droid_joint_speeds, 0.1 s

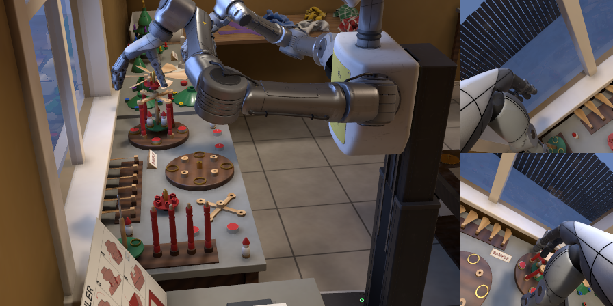R joints 15 75 12 129 68 -94 43, 525 -469 390, 0 1 -100, 100 -10 0, 75, tips 11 7 134, 26 99 135, 6 97 135, -10 44 71. L joints 93 39 -59 103 65 -98 79, 674 10 489, 0 0 -100, -100 0 0, 104, tips 9 10 133, 25 -112 135, 6 -113 135, -11 -113 131. Torso joints 776. Base. Camera 468 1440 1015, -2 -89 -47, -100 3 -2

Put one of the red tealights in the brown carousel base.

[-0.52, -0.27, -0.07, 0.09, -0.62, 0.20, 0.15, 0.45, 0.005, 0.033, 0.001, 0.000, -0.040, -0.002, 0.000, -0.033, 0.000, 0.000, 0.000, 0.000, 0.00, 0.00, 0.00, 0.00, 0.00, 0.00, 0.00, 0.00, 0.000, 0.000, 0.000, 0.000, 0.000, 0.000, 0.000, 0.000, 0.000, 0.000, 0.000, 0.000, 0.000, 0.000, 0.000, 0.00]
